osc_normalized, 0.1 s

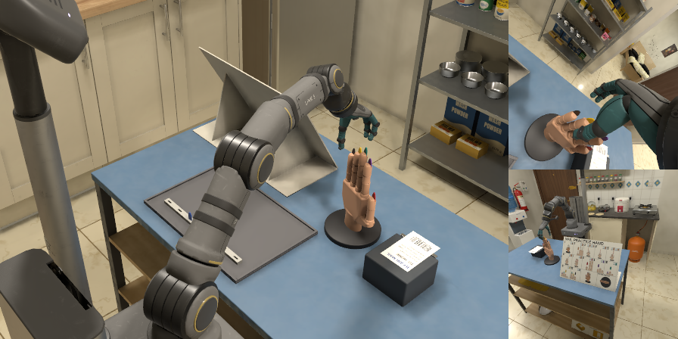R 650 149 249, -1 -2 -100, 99 -16 0, 65, tips 12 1 105, 20 78 105, 5 78 105. Base. Camera -349 -677 1111, 52 61 -59, 76 -65 0

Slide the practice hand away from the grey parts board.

[-0.009, 0.012, 0.034, -0.044, -0.032, 0.071, -0.70, 0.000, 0.000, 0.000, 0.000, 0.000, 0.000, 0.000, 0.000, 0.000, 0.000, 0.000, 0.000]
